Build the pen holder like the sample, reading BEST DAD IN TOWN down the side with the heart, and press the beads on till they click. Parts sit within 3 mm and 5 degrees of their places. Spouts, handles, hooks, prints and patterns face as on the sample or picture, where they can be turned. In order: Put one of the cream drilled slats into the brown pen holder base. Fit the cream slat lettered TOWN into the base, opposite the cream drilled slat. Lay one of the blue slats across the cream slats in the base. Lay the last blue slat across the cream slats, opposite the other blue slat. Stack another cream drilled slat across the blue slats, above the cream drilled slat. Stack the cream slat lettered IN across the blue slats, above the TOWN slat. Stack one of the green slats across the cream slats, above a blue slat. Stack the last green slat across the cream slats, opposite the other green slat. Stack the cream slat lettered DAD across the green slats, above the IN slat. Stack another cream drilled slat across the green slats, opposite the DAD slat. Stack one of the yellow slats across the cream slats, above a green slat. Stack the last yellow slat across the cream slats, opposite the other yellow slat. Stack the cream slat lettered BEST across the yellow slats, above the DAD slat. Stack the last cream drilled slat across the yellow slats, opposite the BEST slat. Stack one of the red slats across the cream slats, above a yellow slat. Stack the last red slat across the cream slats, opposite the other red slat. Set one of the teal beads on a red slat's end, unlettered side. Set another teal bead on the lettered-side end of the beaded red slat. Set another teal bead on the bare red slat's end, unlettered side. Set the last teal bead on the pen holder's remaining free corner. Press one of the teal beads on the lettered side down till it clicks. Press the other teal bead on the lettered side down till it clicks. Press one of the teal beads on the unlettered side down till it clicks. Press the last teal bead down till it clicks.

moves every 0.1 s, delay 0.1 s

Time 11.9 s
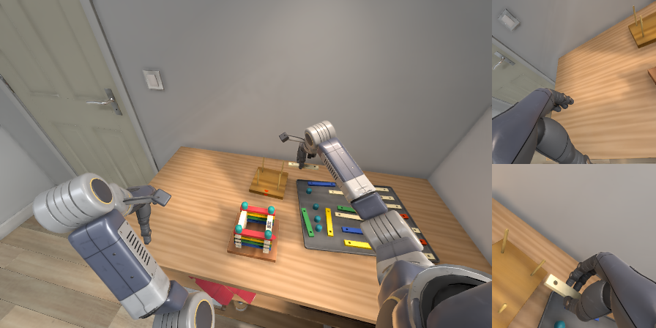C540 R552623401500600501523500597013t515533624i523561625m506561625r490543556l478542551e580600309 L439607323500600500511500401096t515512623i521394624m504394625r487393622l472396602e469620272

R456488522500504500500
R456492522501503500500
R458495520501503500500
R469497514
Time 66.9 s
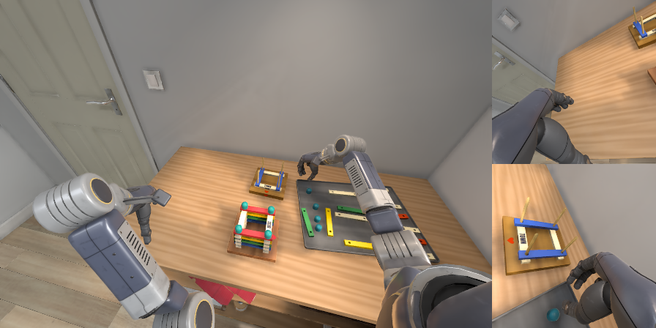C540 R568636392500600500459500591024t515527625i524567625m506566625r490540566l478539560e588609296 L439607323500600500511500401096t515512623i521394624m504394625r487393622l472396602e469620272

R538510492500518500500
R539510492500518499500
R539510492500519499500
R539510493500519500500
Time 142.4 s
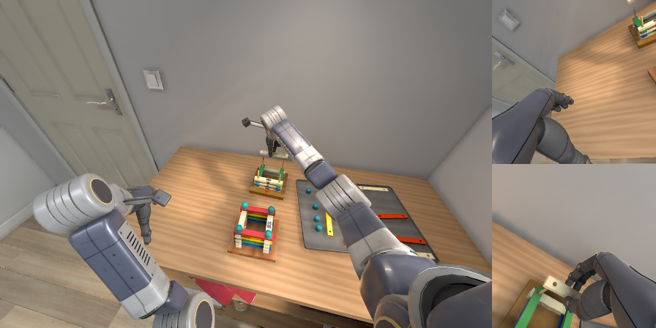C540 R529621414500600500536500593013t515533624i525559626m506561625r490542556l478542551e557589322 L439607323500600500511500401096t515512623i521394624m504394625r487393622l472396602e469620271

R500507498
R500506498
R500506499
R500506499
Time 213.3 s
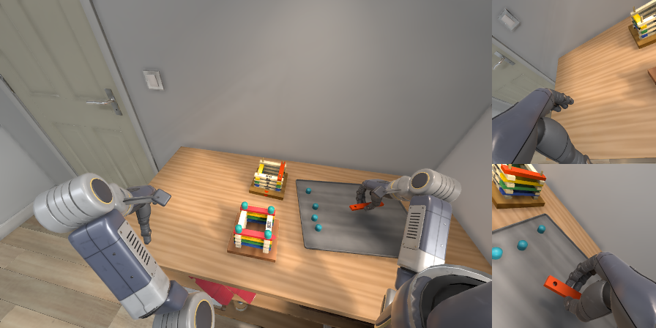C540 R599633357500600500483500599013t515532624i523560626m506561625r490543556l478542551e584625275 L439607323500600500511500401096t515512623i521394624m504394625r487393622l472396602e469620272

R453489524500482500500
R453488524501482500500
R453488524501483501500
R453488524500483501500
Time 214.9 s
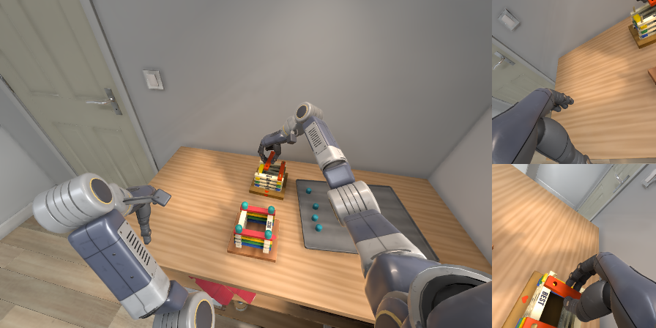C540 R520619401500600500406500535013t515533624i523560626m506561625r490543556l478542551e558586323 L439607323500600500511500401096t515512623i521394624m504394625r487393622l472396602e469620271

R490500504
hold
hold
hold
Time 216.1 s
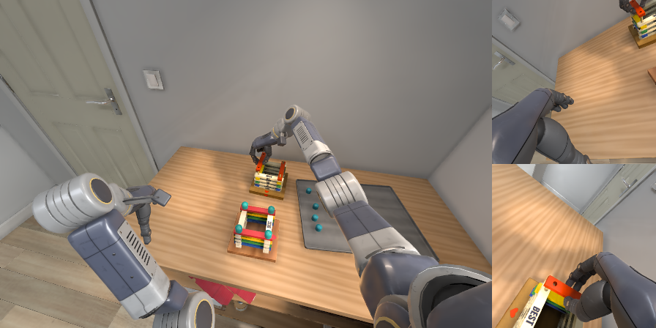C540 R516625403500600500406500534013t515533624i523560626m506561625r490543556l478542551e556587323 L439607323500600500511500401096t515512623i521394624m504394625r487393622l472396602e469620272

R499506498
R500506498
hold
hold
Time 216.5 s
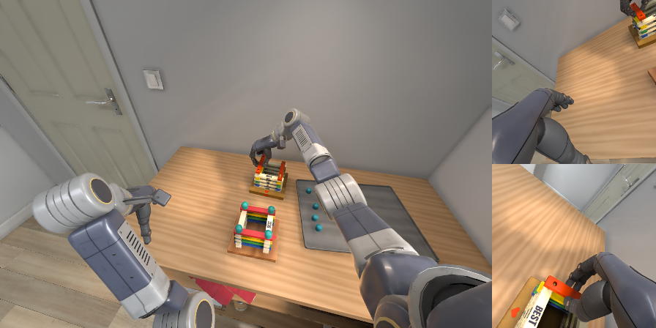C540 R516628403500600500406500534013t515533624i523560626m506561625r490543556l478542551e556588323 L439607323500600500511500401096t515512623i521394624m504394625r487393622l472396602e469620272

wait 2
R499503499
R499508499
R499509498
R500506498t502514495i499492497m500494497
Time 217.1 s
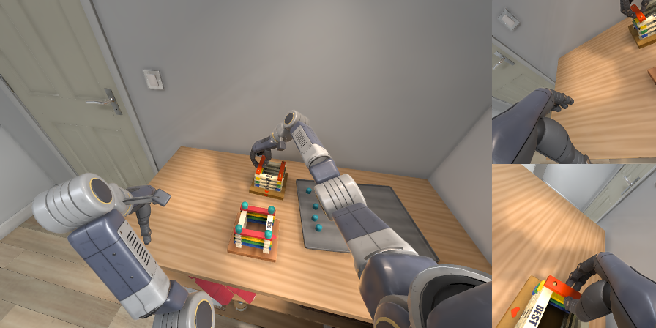C540 R516630403500600500406500534013t515533624i523560626m506561625r490543556l478542551e555589322 L439607323500600500511500401096t515512623i521394624m504394625r487393622l472396602e469620272

R500503498t501505499i500497499m500498499
Rt500499500i500501500m500501500
Rt500498500i500502500m500502500
Rt500497500i500503500m500503500
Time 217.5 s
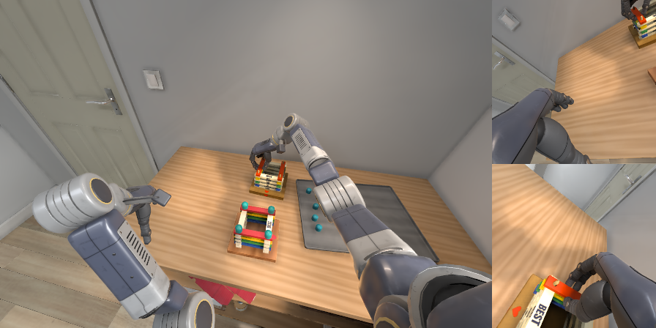C540 R516631403500600500406500534016t515531624i524561626m506562625r490543556l478542551e555589322 L439607323500600500511500401096t515512623i521394624m504394625r487393622l472396602e469620272

Rt500497500i500504500m500504500
Ri500504500m500502500r500499501l500500501
Rm500501500r500498504l501498503
Rr500499503l501498505
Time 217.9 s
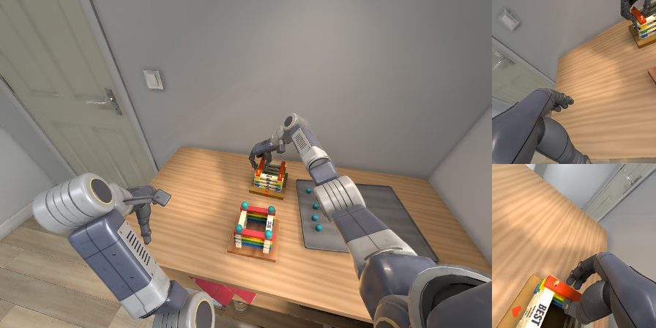C540 R516631403500600500406500534023t514528624i524565625m506565625r490543557l478542552e555589322 L439607323500600500511500401096t515512623i521394624m504394625r487393622l472396602e469620272

Rm500501500r500499506l500499503
Rl500500502
Rl500500502
Rr500500502
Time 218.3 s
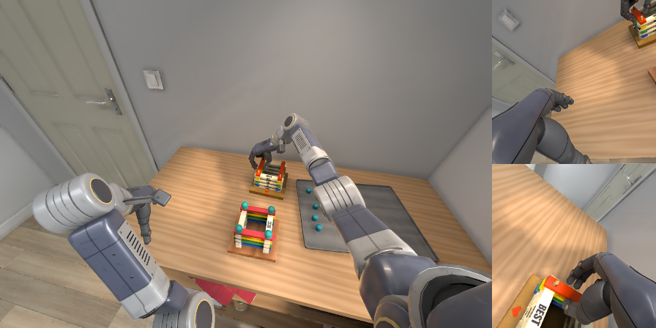C540 R516631403500600500406500534024t514527624i524566625m506566625r490541563l478540556e555589322 L439607323500600500511500401096t515512623i521394624m504394625r487393622l472396602e469620272

R500497498t501497500i500503500m500503500r500500502l500500502
R501490498
R505482497500501500500r500500502l500500502
R519477493500503500500r500499501
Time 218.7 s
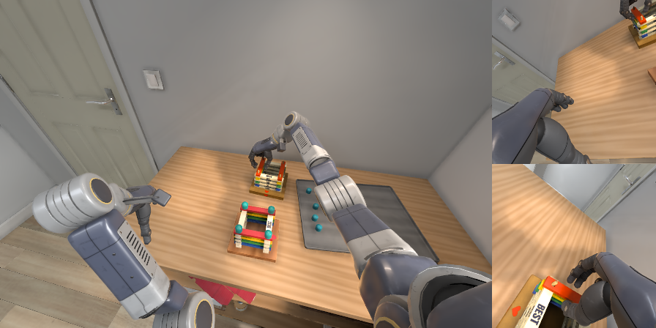C540 R517628403500600500406500534030t515525624i524569626m506569625r490541565l478540558e556589322 L439607323500600500511500401096t515512623i521394624m504394625r487393622l472396602e469620272

R535477489500506500500e528506493
R546487486500508501500l501499501e533512489
R551499486500508500500e531516484
R551511486499508500500e528518482
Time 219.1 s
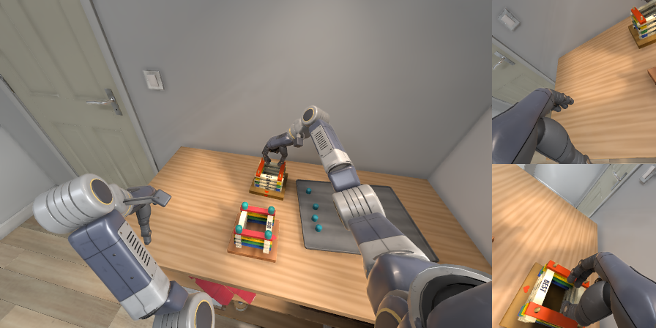C540 R535623398500600501410500544030t515525624i524569626m506569625r490540566l479539560e570595317 L439607323500600500511500401096t515512623i521394624m504394625r487393622l472396602e469620271

R549518486499508500500
R545525486500508500500
R543529487500507500500
R541532488500506500500
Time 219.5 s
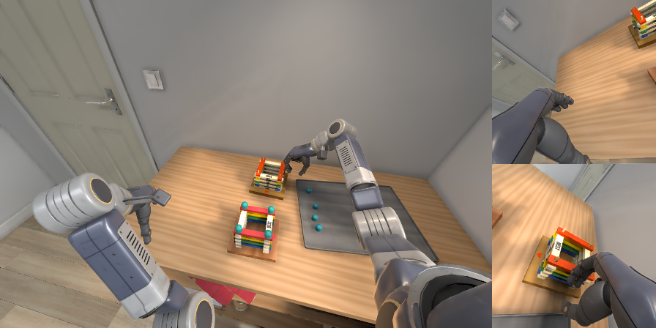C540 R556633392499600500416499554030t515525624i524569626m506569625r490540566l479539560e579604307 L439607323500600500511500401096t515512623i521394624m504394625r487393622l472396602e469620272

R537531490500506499500
R528524492500505499500
R518515494500503500500
R508507496
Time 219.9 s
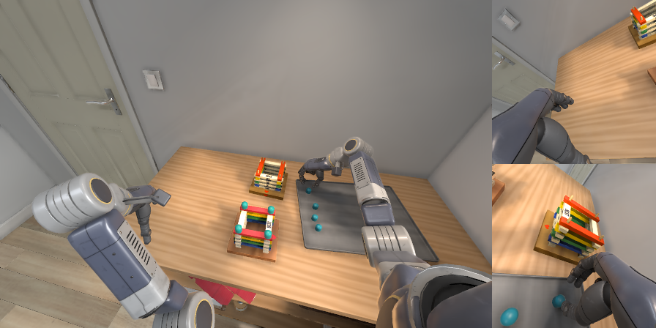C540 R569644389500600500420500560030t515525624i524569626m506569625r490540566l479539560e582608302 L439607323500600500511500401096t515512623i521394624m504394625r487393622l472396602e469620272

R502501498
hold
hold
hold
hold
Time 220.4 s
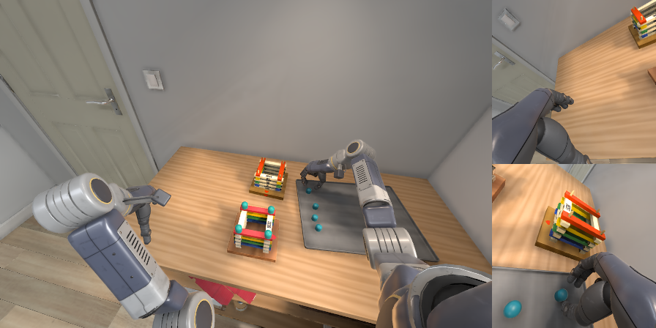C540 R569644389500600500420500560030t515525624i524569626m506569625r490540566l479539560e582609301 L439607323500600500511500401096t515512623i521394624m504394625r487393622l472396602e469620272

R499503499
R499509499
R499513499
R499514499
R499511499
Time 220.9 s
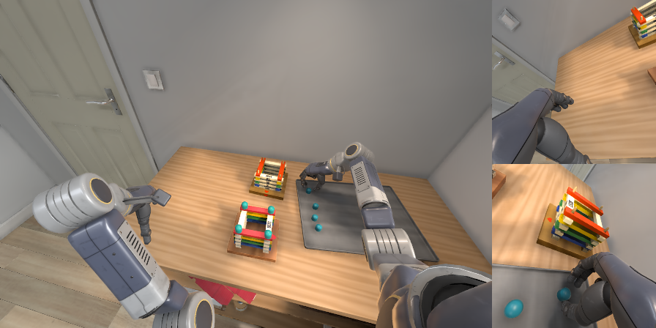C540 R569649389500600500420500560030t515525624i524569626m506569625r490540566l479539560e581610301 L439607323500600500511500401096t515512623i521394624m504394625r487393622l472396602e469620272

R500508498
R500504498
hold
hold
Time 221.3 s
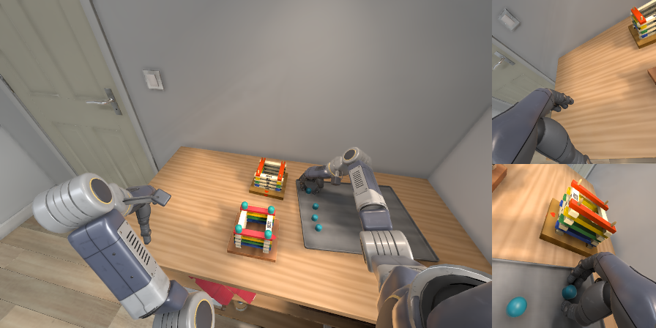C540 R569652388500600500420500560030t515525624i524569626m506569625r490540566l479539560e580611300 L439607323500600500511500401096t515512623i521394624m504394625r487393622l472396602e469620272

Rt500504500i500495500m500497500
Rt500505500m500496500
Rt500505500i500494500m500496500
Rt500504500i500495500m500496500
Rt500504500m500496500
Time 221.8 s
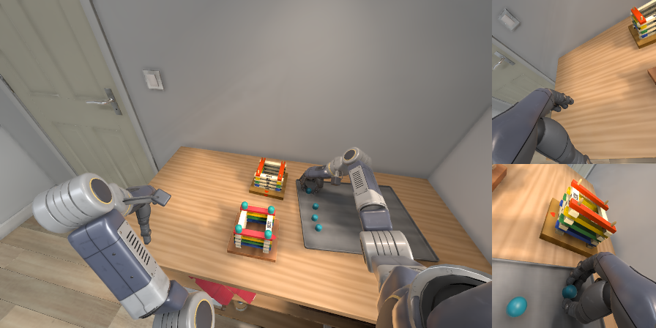C540 R569652388500600500420500560020t515529624i524563626m506565625r490540566l479539560e580611300 L439607323500600500511500401096t515512623i521394624m504394625r487393622l472396602e469620272

Rt500501500i500499500m500496500
Rt500505499i499497499m500499500l500500499
Rt501509497i499494498m500498499r500500497l500500497
Rt501513496i499493498m500497498l501500497
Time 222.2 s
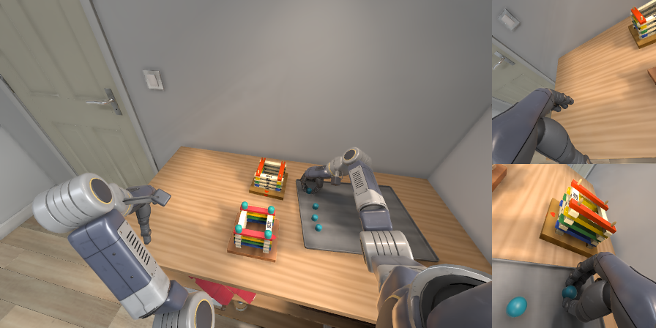C540 R569652388500600500420500560017t515531625i524561626m506563625r490540566l479539559e581611300 L439607323500600500511500401096t515512623i521394624m504394625r487393622l472396602e469620272

Rt501512496i499493498m500495498r500500497
Rt501513496i499492497m500493497r500500497l501501497
hold
Rr500500497l500500498
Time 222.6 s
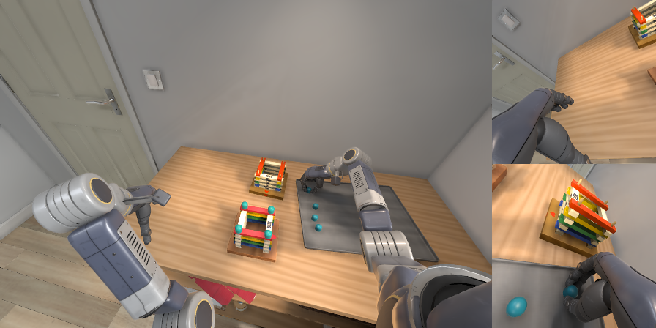C540 R569652388500600500420500560013t515533624i524560625m506562625r491540561l479539555e580611300 L439607323500600500511500401096t515512623i521394624m504394625r487393622l472396602e469620272

R499497499i498493498r500500497l500500498
R499491499
R498482500
R494470502500501500500t502512497r499501498l500501498
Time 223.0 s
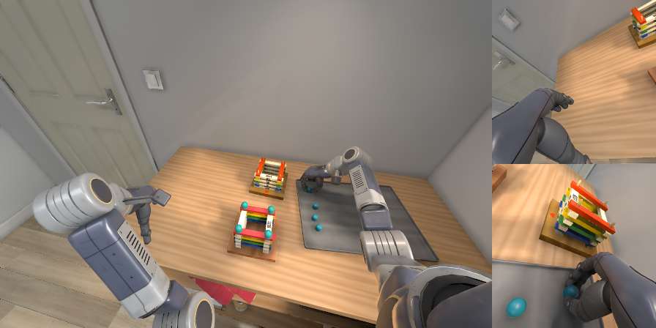C540 R569650389500600500420500560014t515533624i524560625m506562625r491540559l479540553e581610301 L439607323500600500511500401096t515512623i521394624m504394625r487393622l472396602e469620272

R488461505500503500500
R478460511500504500500e498485513
R469464515500505500500m499495498r500502499l500501499e494483517
R464466518500506500500
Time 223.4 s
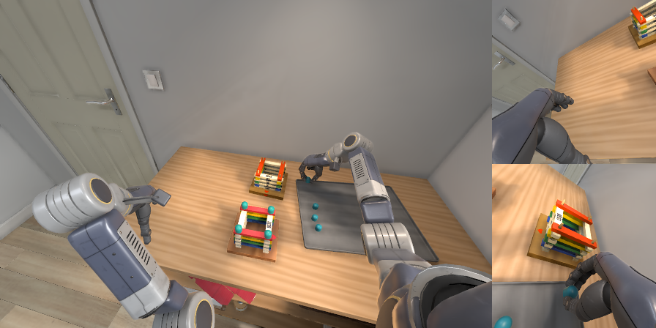C540 R562634393500600500423500564014t515533624i524560625m506562624r490541557l479541551e580604306 L439607323500600500511500401096t515512623i521394624m504394625r487393622l472396602e469620272

R462469519500507500500
R461474520500507500500
R460479521500507500500
R458485522501508499500
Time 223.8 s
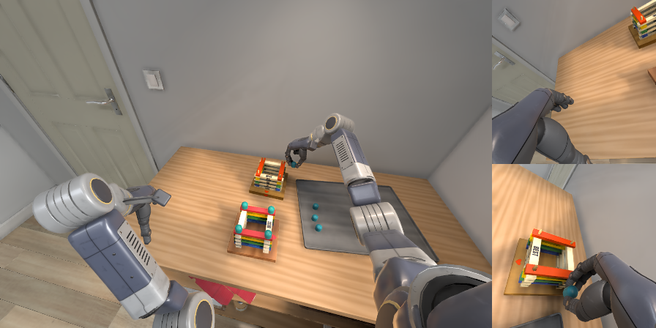C540 R546622402500600499430500571014t515533624i524560625m505562624r490542556l478541551e572596315 L439607323500600500511500401096t515512623i521394624m504394625r487393622l472396602e469620272

R456491522501508500500
R456496522501508500500
R459499521501508500500t501514496i499492498m500494498r500501500
R469499515501506500500t501515494i499491497m500493497
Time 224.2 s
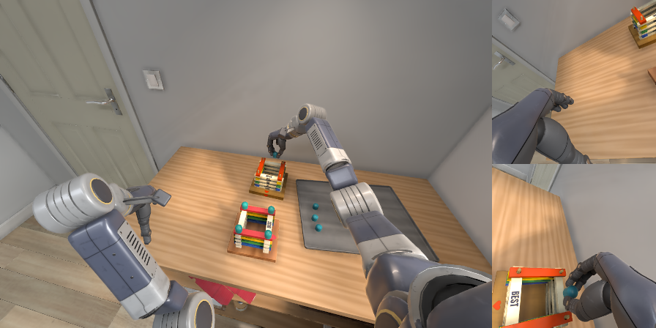C540 R528619412500600500439500579013t515533624i524560625m505562624r490542556l478541551e560589322 L439607323500600500511500401096t515512623i521394624m504394625r487393622l472396602e469620271

R481499509500503500500t501516494
R492499504t501514495
R498499500501501500500t502515495
Rt502514496
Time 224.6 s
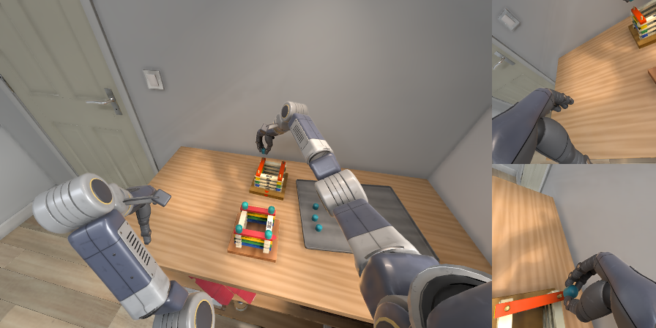C540 R521619417500600499443500582012t515533624i525559625m505562624r490543556l478541551e556586323 L439607323500600500511500401096t515512623i521394624m504394625r487393622l472396602e469620271

Rt502511497i498493498m501495498
R499500498
R499505497
R499510497
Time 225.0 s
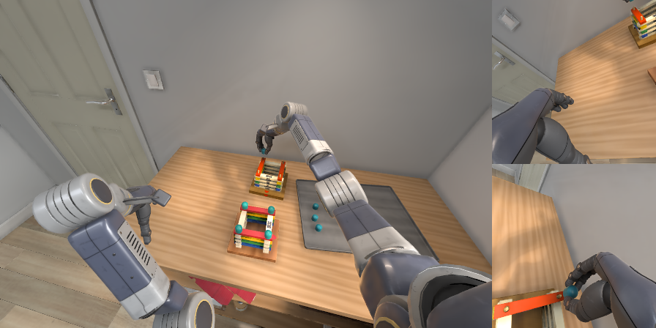C540 R521620416500600500443500582013t515533624i524560625m506562624r490543556l478541551e556587323 L439607323500600500511500401096t515512623i521394624m504394625r487393622l472396602e469620272

R499511497
R499509498
R500506498t502511497i498494498m500496499
R500505498
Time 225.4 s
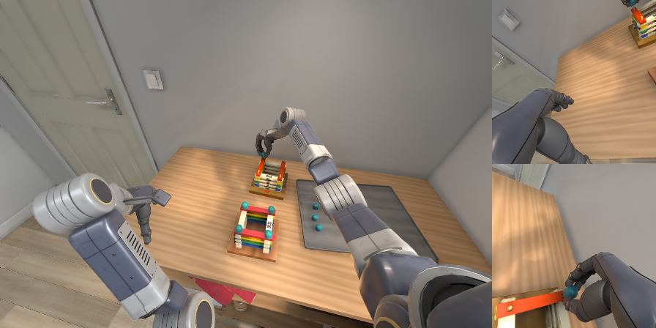C540 R521624416500600500443500582013t515533624i524560625m506562624r490543556l478541551e556589322 L439607323500600500511500401096t515512623i521394624m504394625r487393622l472396602e469620271

R499504499t502510497
R499503499
R499501498
hold
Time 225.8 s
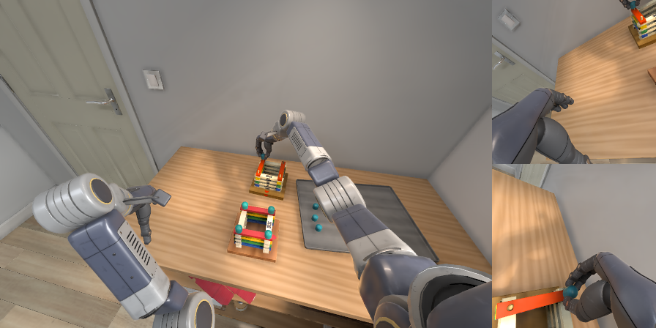C540 R520626416500600500443500582014t516533624i524560626m506562625r490543556l478541551e556590322 L439607323500600500511500401096t515512623i521394624m504394625r487393622l472396602e469620271

R500499498
hold
R500500498
R500502498
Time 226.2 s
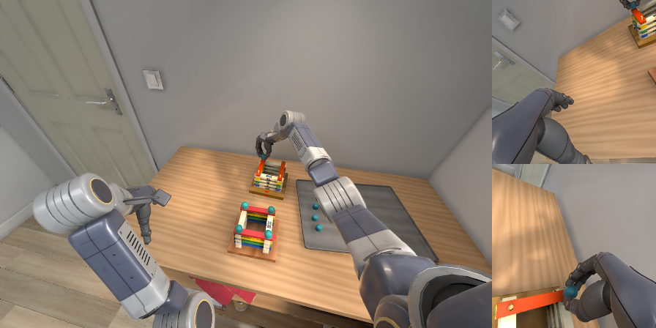C540 R521627416500600500443500582014t516533624i524560626m506562625r490543556l478541551e556590322 L439607323500600500511500401096t515512623i521394624m504394625r487393622l472396602e469620271

R500504498
R499504498
R499503498t501508498i499495499m500497499
Rt500503500i500498500m500499500
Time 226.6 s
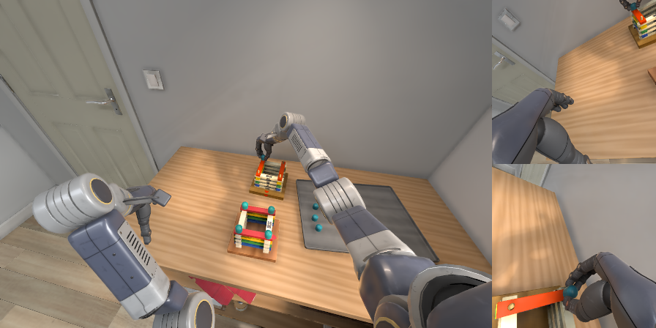C540 R520628416500600500443500582014t516533624i524560626m506562625r490543556l478541551e555590322 L439607323500600500511500401096t515512623i521394624m504394625r487393622l472396602e469620271

Rt500499500i500501500m500501500
Rt500498500i500502500m500502500
Rt500497500i500503500m500503500
Rt500496500i500504500m500504500
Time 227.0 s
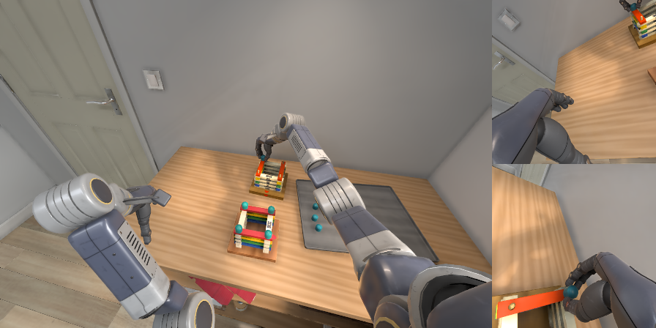C540 R520629416500600500443500582018t515531624i524562626m506564625r490543556l478541551e555591322 L439607323500600500511500401096t515512623i521394624m504394625r487393622l472396602e469620271

Rt500495500i500507499m500505500r500499502l500500503
Rm500503500r500498506l500499503
Ri500503500r500499504l501498506
Rl500499503
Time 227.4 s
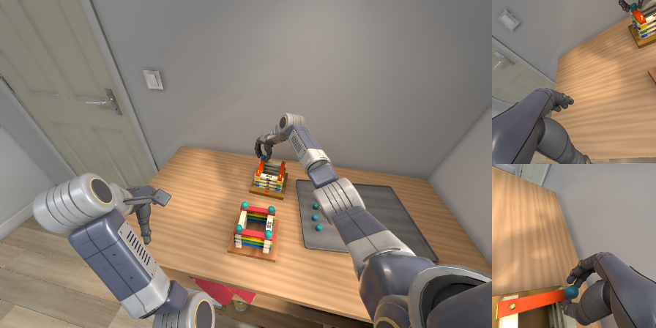C540 R520629416500600500443500582028t515526624i524569625m506569625r490541560l478541554e555591322 L439607323500600500511500401096t515512623i521394624m504394625r487393622l472396602e469620272

Rr500500502
Rl500500502
hold
Rr500500502
Rl500500501
R500498499r500500502l500500501
R500492499
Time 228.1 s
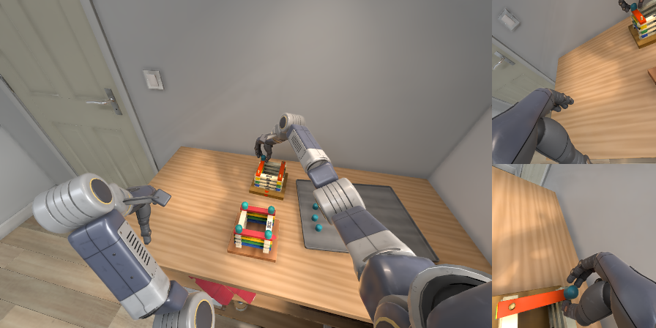C540 R520629416500600500443500582029t515525624i524569626m506569625r490541564l478540558e555590322 L439607323500600500511500401096t515512623i521394624m504394625r487393622l472396602e469620272

R501484497r500499501
R509477489r500499501l501499501
R519477480e524508493
R528486472
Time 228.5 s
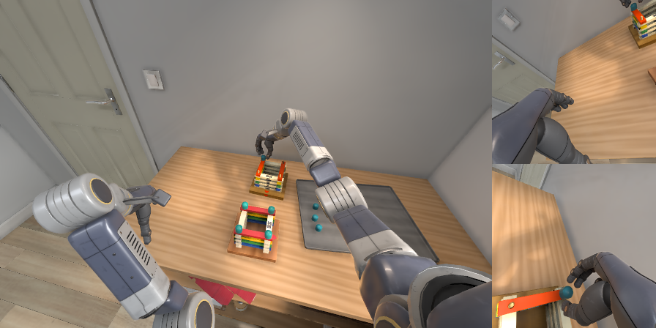C540 R523622413500600500443500582029t515525624i524569626m506569625r490540566l479539559e561592320 L439607323500600500511500401096t515512623i521394624m504394625r487393622l472396602e470620271

R534498467
R536506465
R535511465
R534516466
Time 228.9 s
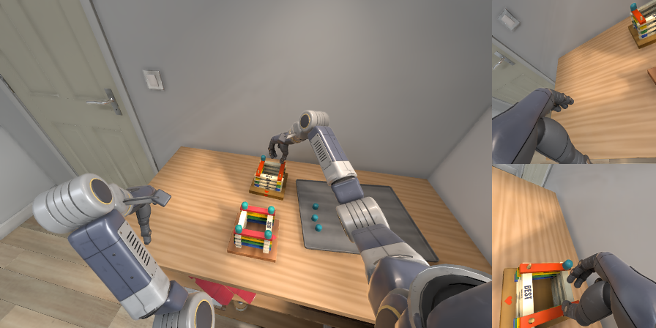C540 R537621400500600501443499582029t515525624i524569626m506569625r490540566l479539560e573604310 L439607323500600500511500401096t515512623i521394624m504394625r487393622l472396602e469620272

R533519467
R532522468
R531523469
R531524469e511520469
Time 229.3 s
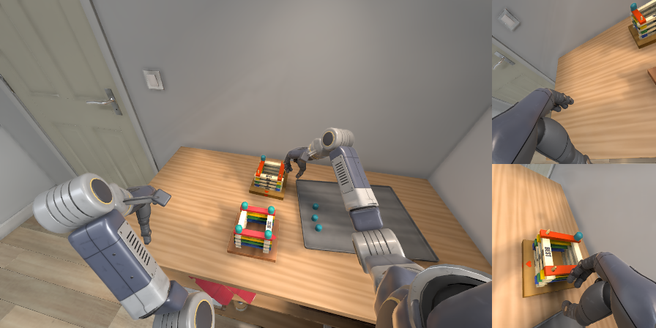C540 R552630386500600501443499582029t515525624i524569626m506569625r490540566l479539560e579616296 L439607323500600500511500401096t515512623i521394624m504394625r487393622l472396602e469620272

R531524469
R530523470
R528521472
R521515479
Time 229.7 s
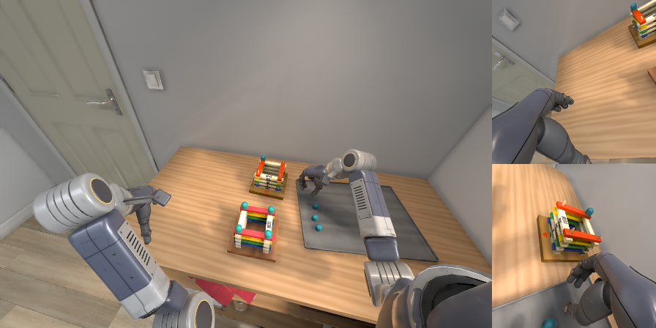C540 R565641373500600501443499582029t515525624i524569626m506569625r490540566l479539560e580624282 L439607323500600500511500401096t515512623i521394624m504394625r487393622l472396602e469620272

R513509486
R505504493
hold
hold
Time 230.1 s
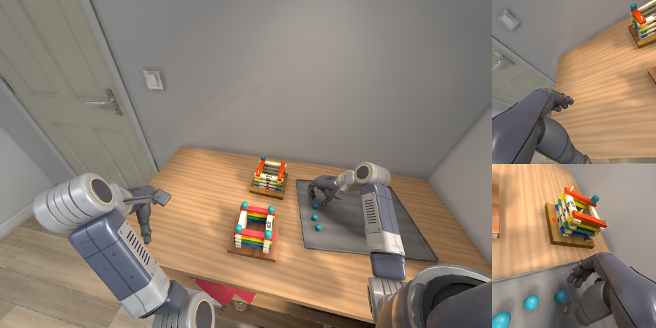C540 R570644368500600500443500582029t515525624i524569626m506569625r490540566l479539560e580626279 L439607323500600500511500401096t515512623i521394624m504394625r487393622l472396602e469620272

R500499499
R500500499
R500504499
R500508498
R500512498
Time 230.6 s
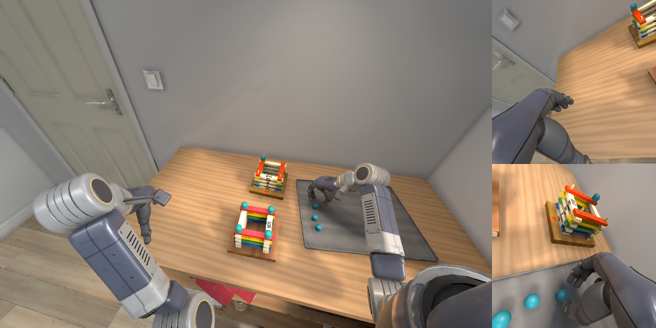C540 R570647368500600500443500582029t515525624i524569626m506569625r490540566l479539560e579626278 L439607323500600500511500401096t515512623i521394624m504394625r487393622l472396602e469620272

R500514499
R499512499
R499508499
R500503499
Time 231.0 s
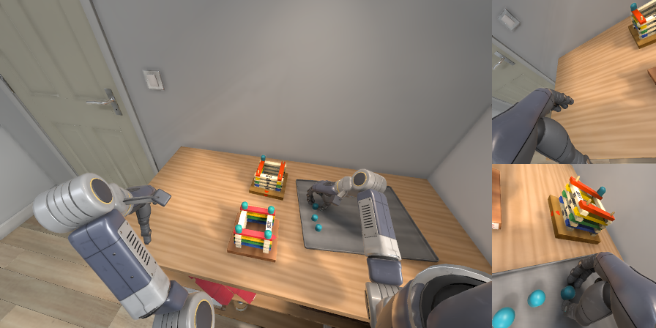C540 R570652368500600500443500582029t515525624i524569626m506569625r490540566l479539560e578628277 L439607323500600500511500401096t515512623i521394624m504394625r487393622l472396602e469620272

R500500499
hold
Rt500504500i500495500m500496500
Rt500505500i500494500
Ri500494500m500495500
